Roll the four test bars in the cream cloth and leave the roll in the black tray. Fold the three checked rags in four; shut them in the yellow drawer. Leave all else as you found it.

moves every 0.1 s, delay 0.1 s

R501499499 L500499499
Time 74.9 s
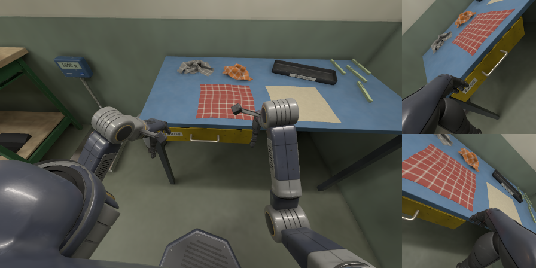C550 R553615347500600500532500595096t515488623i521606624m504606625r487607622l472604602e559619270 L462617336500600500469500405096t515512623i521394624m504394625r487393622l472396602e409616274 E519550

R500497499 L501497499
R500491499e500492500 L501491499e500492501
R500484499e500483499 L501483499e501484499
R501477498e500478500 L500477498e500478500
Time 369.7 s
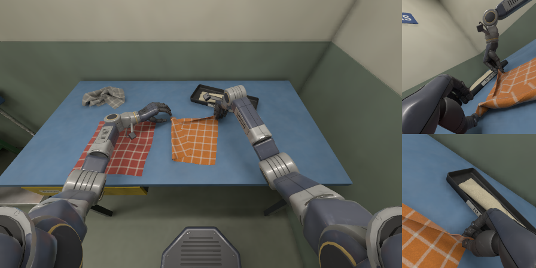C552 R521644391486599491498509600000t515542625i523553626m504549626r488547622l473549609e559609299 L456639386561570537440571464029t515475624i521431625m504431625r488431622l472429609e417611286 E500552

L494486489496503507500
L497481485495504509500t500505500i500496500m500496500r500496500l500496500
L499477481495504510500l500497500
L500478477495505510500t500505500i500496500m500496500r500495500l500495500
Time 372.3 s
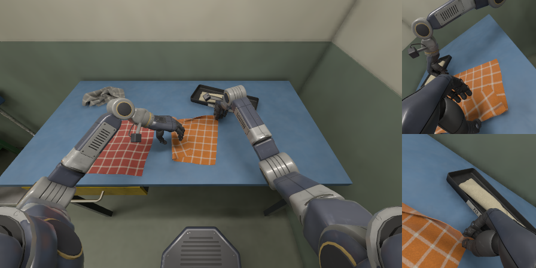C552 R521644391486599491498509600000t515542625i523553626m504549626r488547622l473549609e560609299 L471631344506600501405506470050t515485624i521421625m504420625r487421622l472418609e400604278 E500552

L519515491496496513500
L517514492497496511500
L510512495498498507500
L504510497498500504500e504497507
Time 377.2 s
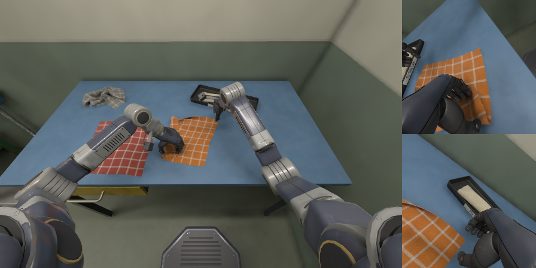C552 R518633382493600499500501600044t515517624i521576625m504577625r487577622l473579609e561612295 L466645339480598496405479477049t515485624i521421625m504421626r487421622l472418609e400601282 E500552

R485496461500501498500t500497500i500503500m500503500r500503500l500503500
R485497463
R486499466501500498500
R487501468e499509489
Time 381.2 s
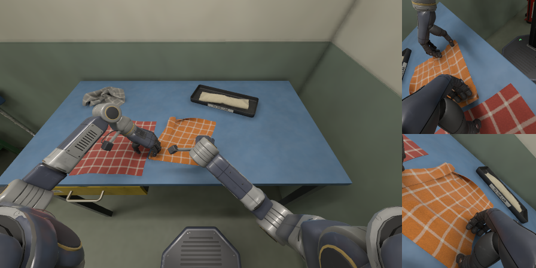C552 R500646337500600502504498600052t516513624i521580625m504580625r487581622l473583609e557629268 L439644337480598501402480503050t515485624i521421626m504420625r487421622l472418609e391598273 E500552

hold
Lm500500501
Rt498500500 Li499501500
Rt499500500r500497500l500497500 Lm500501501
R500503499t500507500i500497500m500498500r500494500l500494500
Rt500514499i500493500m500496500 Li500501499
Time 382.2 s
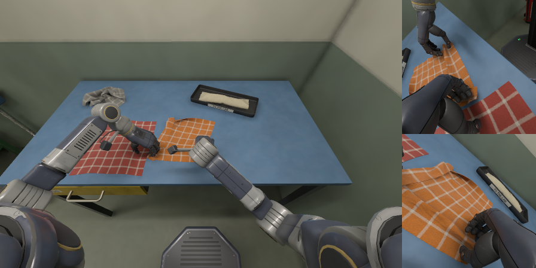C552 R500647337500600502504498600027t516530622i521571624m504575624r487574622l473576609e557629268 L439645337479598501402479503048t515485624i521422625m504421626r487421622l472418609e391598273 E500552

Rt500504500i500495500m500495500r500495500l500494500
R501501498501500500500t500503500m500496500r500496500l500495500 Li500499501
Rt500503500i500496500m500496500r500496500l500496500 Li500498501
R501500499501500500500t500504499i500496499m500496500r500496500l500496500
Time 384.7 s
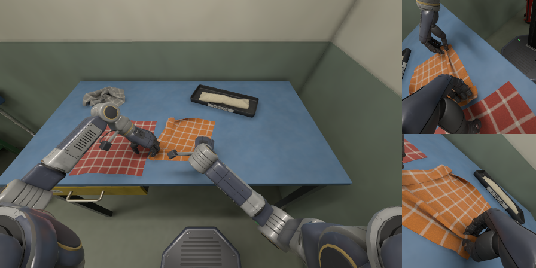C552 R500647337500600509504491600000t516543622i521558625m504557624r487553622l472555609e558630264 L439644337480598501402480503050t515485624i521420625m504420625r487421622l472418609e391598273 E500552

hold
R505500499
R509500498 Li500498500
R511499498
R512499498t501510496 L501500499m499501499
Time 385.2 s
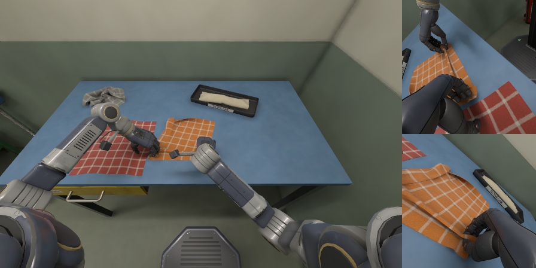C552 R502647337500600509503491600000t516543622i521558625m504557624r487553622l473555609e558631263 L439644337480598501402480503050t515485624i521420625m504420626r487421622l472418609e391598273 E500552

R512499499
R511498499
R511498499 Li500502500
R511498498
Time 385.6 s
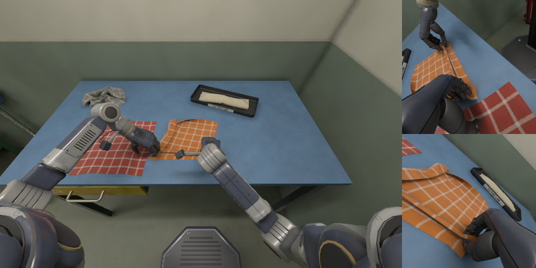C552 R506646337500600509503491600000t516543622i521558625m504557624r487553622l473555609e559632259 L439644337480598501402480503051t515485624i521417625m503421625r487421622l472418609e391598273 E500552

R511499498 Li500503500
R511499499 L500500500500501501500i500504500
R510499499
R510500498 L500500499i500503500
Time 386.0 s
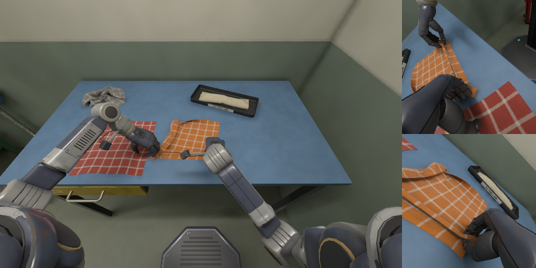C552 R511646336500600509504491600000t516543622i521558625m504557624r487553622l473555609e559632255 L439644337480598501402480504050t515485624i521420625m503421625r487421622l472418609e391597273 E500552

R510500498 L500500499i500503500
R510499498
R510499498
R509500498 L500500499500501500500i500499500
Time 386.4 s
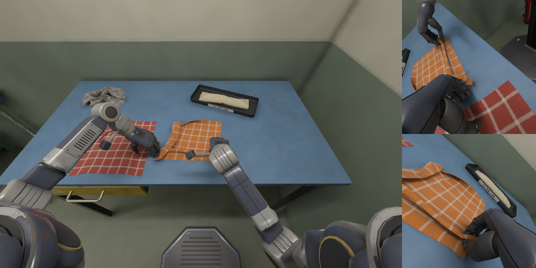C552 R515646336500600509504491600000t516543622i521558625m504557624r487553622l473555609e559633251 L439645337479598501402479504049t515485624i521422625m503421625r487421622l472418609e391597273 E500552

R509500499
R509500499
R506500498 Li500499500
hold
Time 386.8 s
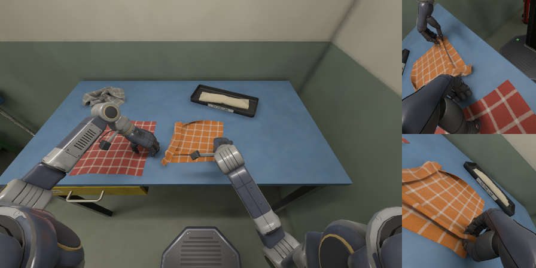C552 R518646335500600509504491600000t516543622i521558625m504557624r487553622l473555609e558633248 L438645337480598501402480505049t515485624i521421625m503421625r487421622l472418609e391597273 E500552

hold
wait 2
L507487495504502500500
L514477492508504499500
L517478490509504498500
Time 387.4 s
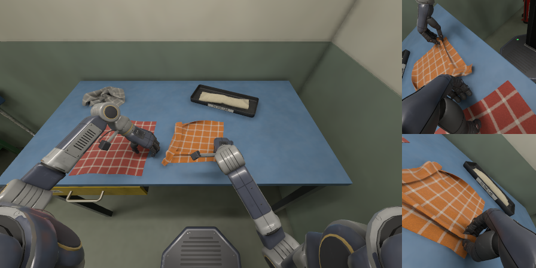C552 R518646335500600509504491600000t516543622i521558625m504557624r487553622l473555609e558633247 L440643336480598503402479506050t515485624i521421625m503421625r487421622l472418609e391597272 E500552

L518485489509504498500
L522493487509504498500e499506489
L526499485510505498500
L529502484510505498500
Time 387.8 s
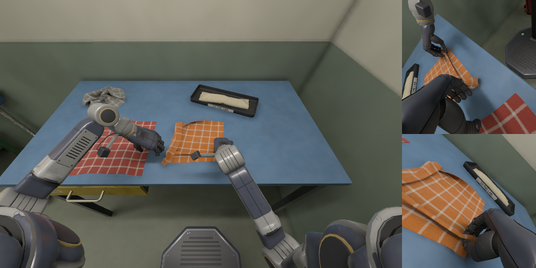C552 R518646335500600509504491600000t516543622i521558625m504557624r487553622l473555609e558633248 L448636332483597518402481509050t515485624i521421625m503421625r487421622l472418609e390599268 E500552

L530504483510505498500
L524505485510505498500
L517505489509505498500
L509507493506503498500
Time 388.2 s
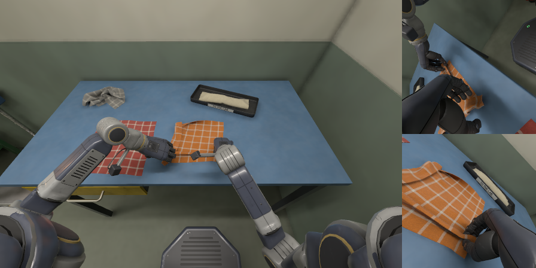C552 R518646335500600509504491600000t516543622i521558625m504557624r487553622l473555609e558633248 L460637327488593535403482514050t515485624i521421625m503421625r487421622l472418609e392605261 E500552

L503509497
L500511499500500500500
L500512499
L500510499
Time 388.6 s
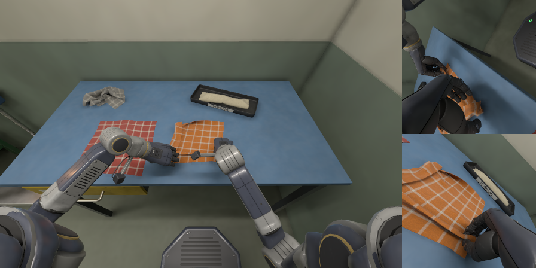C552 R518646336500600509504491600000t516543622i521558625m504557624r487553622l473555609e558633248 L462641325490591540403483515050t515485624i521421625m503421625r487421622l472418609e394609257 E500552

L500507499
L498503498
L496501498
L492500499
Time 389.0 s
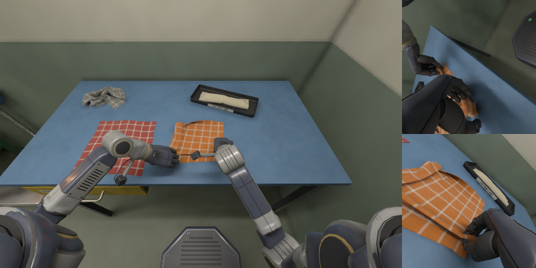C552 R518646336500600509504491600000t516543622i521558625m504557624r487553622l473555609e558633248 L461645325490591540403483515050t515485624i521421625m503421625r487421622l472418609e395610255 E500552

L489500499
L489501499
L490500499
L491500500
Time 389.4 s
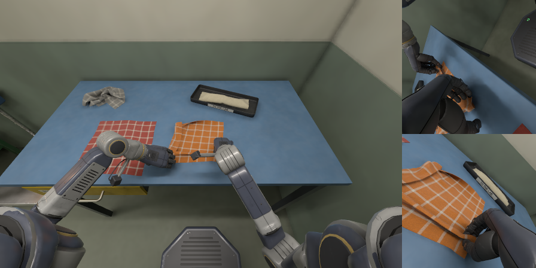C552 R518646336500600509504491600000t516543622i521558625m504557624r487553622l473555609e558633248 L458645325490591540403483515050t515485624i521420625m503421625r487421622l472418609e394609252 E500552

L493500500m501500501
L496500500
hold
Li501501501
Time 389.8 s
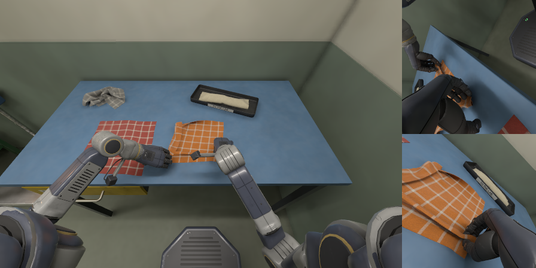C552 R518646336500600509504491600000t516543622i521558625m504557624r487553622l473555609e558633248 L454644325490591539403483515050t515485624i521420625m504421625r487421622l472418609e393609251 E500552

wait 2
L497500500
L494499501
L493498502e496495501
L494498502i500501499
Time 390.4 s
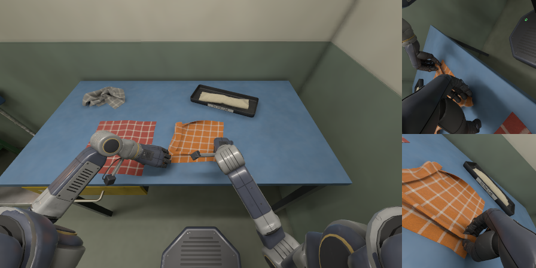C552 R518646336500600509504491600000t516543622i521558625m504557624r487553622l473555609e558633248 L453644325490591539403483515050t515485624i521421626m504421626r487421622l472418609e392608251 E500552

L495498502i500500499
L495499501
L495499501i499499500
L494499502
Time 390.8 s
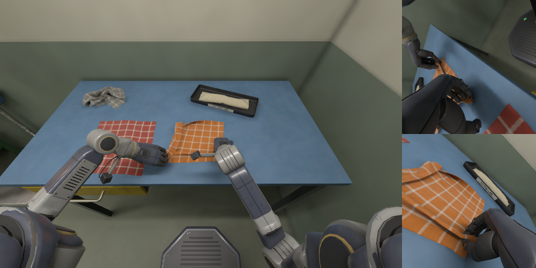C552 R518646335500600509504491600000t516543622i521558625m504557624r487553622l473555609e558633248 L450644327490591539403483515049t515485624i522421625m504421626r487421622l472418609e391607251 E500552

L494499502
L495499502
L494499502
L494500502
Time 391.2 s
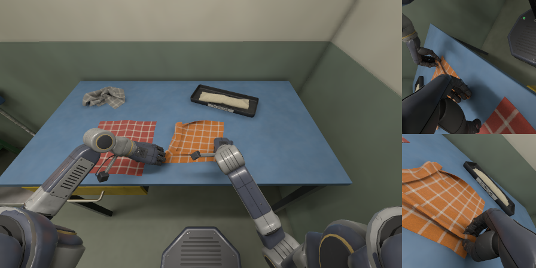C552 R518646335500600509504491600000t516543622i521558625m504557624r487553622l473555609e558633248 L448644328490591539403483515050t515485624i521421625m504421626r487421622l472418609e391606250 E500552

L494500502
L494500502
L494500503
L494500504
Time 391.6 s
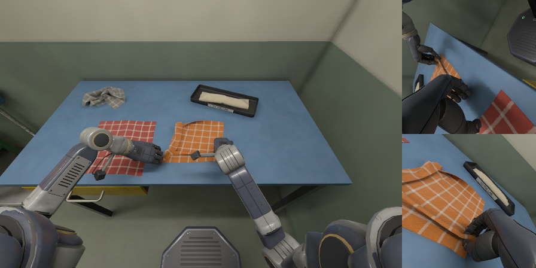C552 R518646335500600509504491600000t516543622i521558625m504557624r487553622l473555609e558633248 L444644329490591539403483515050t515485624i521421625m504421626r487421622l472418609e390606250 E500552

L494500505
L493499507
L494499507
L495499506500499500500
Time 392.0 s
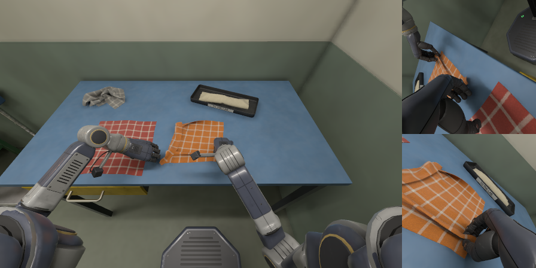C552 R518646335500600509504491600000t516543622i521558625m504557624r487553622l473555609e558633248 L441644332490591539403483515050t515485624i521421625m504421626r487421622l472418609e390605251 E500552

L496497503497495499500
L497495501494490497500
L498491500493488496500
L498487500492488497500
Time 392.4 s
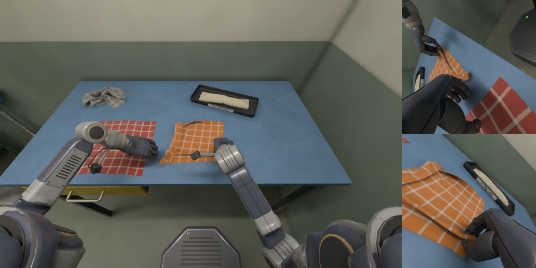C552 R518646335500600509504491600000t516543622i521558625m504557624r487553622l473555609e558633248 L439643334489593534401486508050t515485624i521421625m504421626r487421622l472418609e390604253 E500552

L499485500492488497500e495491508
L500485500493488497500
L500490499496493498500
hold
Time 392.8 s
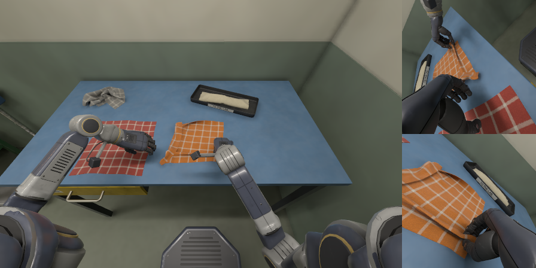C552 R518646335500600509504491600000t516543622i521558625m504557624r487553622l473555609e558633247 L438638333489597521401491491050t515485624i521421625m504421626r487421622l472418609e388601256 E500552

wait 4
L501500499
hold
hold
hold
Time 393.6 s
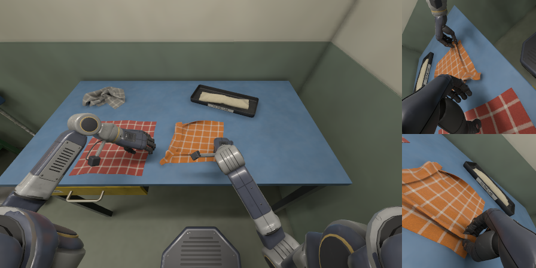C552 R518646335500600509504491600000t516543622i521558625m504557624r487553622l473555609e558633247 L438637333490597520401491490050t515485624i521421625m504421626r487421622l472418609e388601256 E500552

L515500498496505503500
L528501497493511505500
L533501497492513506500
L533501497491513506500
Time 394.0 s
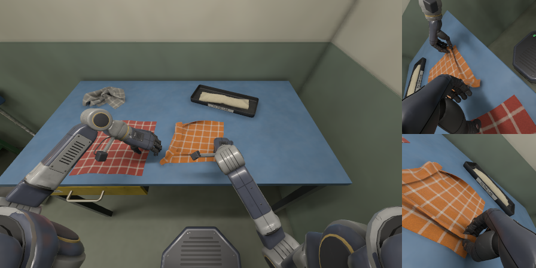C552 R518646336500600509504491600000t516543622i521558625m504557624r487553622l473555609e558633248 L446637333487598514401486501050t515485624i521421625m504421626r487421622l472418609e389599263 E500552

L532501496491513506500e512486541
L530502496492512505500e514488537
L519505497496508503500
L508509497499503501500
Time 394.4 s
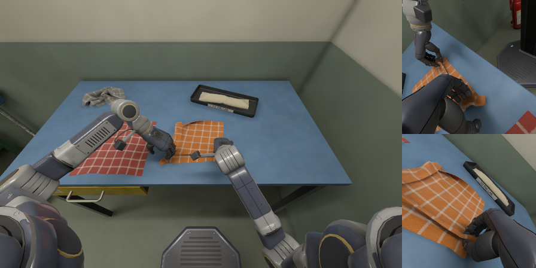C552 R518646335500600509504491600000t516543622i521558625m504557624r487553622l473555609e558633247 L458639331480598505405480522050t515485624i521421625m504421626r487421622l472418609e394594280 E500552

R500499499 L502510498500501500500
L501510498500501500500
L502511498500502500500
L502510498
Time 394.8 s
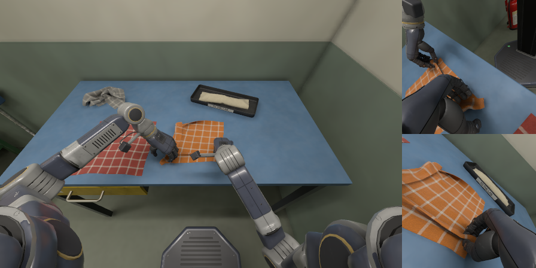C552 R518646335500600509504491600000t516543622i521558625m504557624r487553622l473555609e558633247 L460643331480598505405479524050t515485624i521421625m504421626r487421622l472418609e396595282 E500552

L497505499
L491502500500499500500
L488502500500498500500
L487502500i501499500m500499500
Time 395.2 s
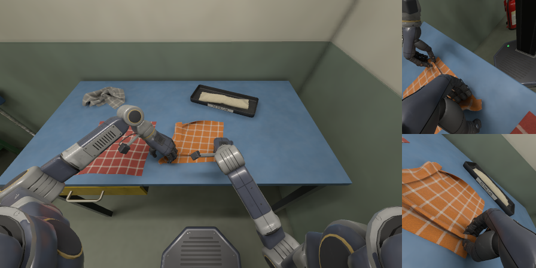C552 R518646336500600509504491600000t516543622i521558625m504557624r487553622l473555609e558633248 L457645331480598505405480524049t515485624i521421625m504421625r487421622l472418609e395597281 E500552

L487502500500499501500
L487502500500498501500
L487502500500497502500m500502500
Ri499492497 L487502500i500503500
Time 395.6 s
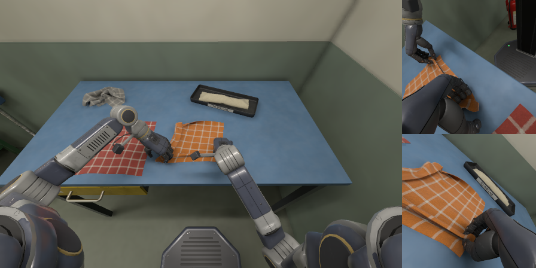C552 R518646335500600509503491600000t517543622i521557625m504556624r487553622l473555609e558633248 L453645331481598504404481522052t515485624i521418625m504418625r487421622l472418609e394597278 E500552

L487502500500498502500m500503500e494496495
L487502500500497502500i500507501
L486502499i501509500
L486503499501498502500i501512500m500499500
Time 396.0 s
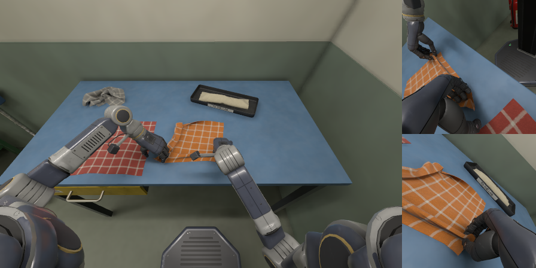C552 R518646335500600509503491600000t517543622i521557625m504555624r487553622l473555609e558633248 L449645331481598503404481518054t515485624i521412625m504421625r487420622l472418609e392596276 E500552

L486503500501498502500i501515500m500499500
L486503500500498502500i500515500
Rt500509497 L488502500500498501500i500505499
L489501500500497501500i500497500
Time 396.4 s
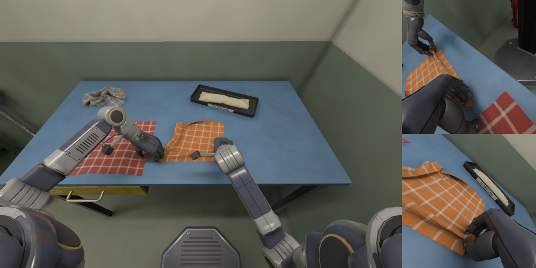C552 R518646336500600509504491600000t517543622i521557625m504555624r487553622l473555609e558633248 L444645331481598503403481516047t515485624i521427625m504421625r487420622l472418609e390596273 E500552

L489501499500497502500i500494500
Ri499491497m500498499 L488501499500497501500m500502501
L489495499500492499500i500497500m500504501
Rl500499500 L491488498500487496500m500506500
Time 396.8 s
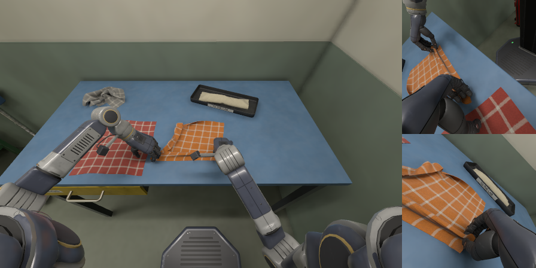C552 R518646335500600509503491600000t517544622i521558625m504556624r487553622l473555609e558633248 L440644331481598502402481511051t515485624i521422625m504417626r487420622l472418609e389596270 E500552

Rt500509496r500499500 L495483497500486494500m500503500
L497483496500486494500m500500499e495500486
L499489497500491496500m500499500e497499492
hold
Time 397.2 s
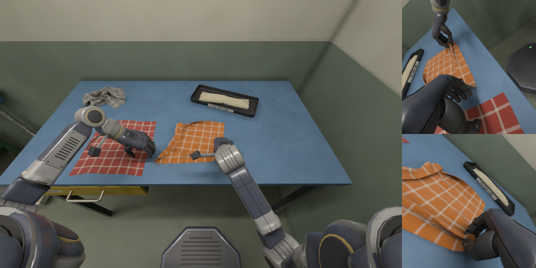C552 R518646335500600509504491600000t517544622i520558625m504555624r487552622l473554609e558633248 L438638330489599499401489490049t515485624i521421625m504421625r487420622l472418609e387598263 E500552

hold
hold
hold
L512499505499507502500
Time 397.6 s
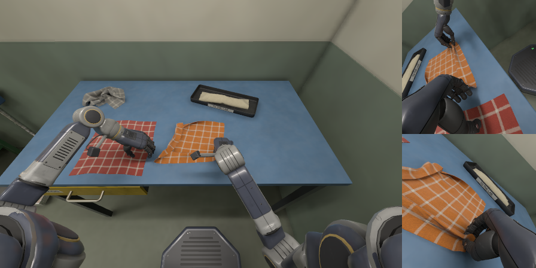C552 R518646335500600509504491600000t517544622i520558625m504555624r488552622l473554609e558633247 L438638330490599499401490489050t515485624i521421625m504421625r487420622l472418609e387598262 E500552

L523499512499513504500
L527499515499515504500
L527499515499515504500
L527498513499515504500
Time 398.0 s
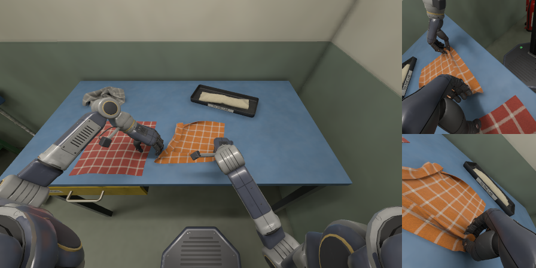C552 R518646335500600509504491600000t517544622i520558625m504555624r488552622l473554609e558633247 L446638336485599499401485508050t515485624i521421625m504421625r487420622l472418609e390595274 E500552

L526498513499515503500
L526498513499515503500e521486535
L525499513500514503500e522486532
L517504508500509502500
